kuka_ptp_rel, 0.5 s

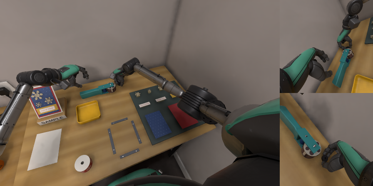R joints 50 19 -45 60 39 -50 5, 649 -126 15, 1 1 -100, 93 36 1, 20, tips 14 30 124, 24 65 126, 5 65 125, -10 43 56, -22 42 51. L joints 39 22 -30 85 51 -52 -18, 617 65 126, 23 -22 -95, -71 63 -32, 37, tips 15 -21 125, 24 -72 126, 6 -74 125, -10 -41 66, -21 -39 59. Torso joints 286. Base. Camera 109 -30 557, 59 -26 -76, -37 -93 3

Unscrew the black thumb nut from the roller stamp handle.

R: PTP_REL {A1 0.85, A2 2.51, A3 1.13, A4 6.84, A5 0.11, A6 -5.84, A7 2.17}
R: GRIP(47.5)
R: SET_thumb({thumb_x 1.1, thumb_y -11.4, thumb_z -0.2})
R: SET_index({index_x 0.4, index_y 11.0, index_z -0.8})
R: SET_middle({middle_x 1.6, middle_y 10.1, middle_z -0.1})
R: SET_ring({ring_x 0.2, ring_y -2.6, ring_z 9.1})
R: SET_little({little_x 0.7, little_y -2.5, little_z 6.9})
L: PTP_REL {A1 1.96, A2 -9.38, A3 -3.49, A4 -1.48, A5 -25.63, A6 -8.79, A7 26.95}
L: GRIP(43.3)
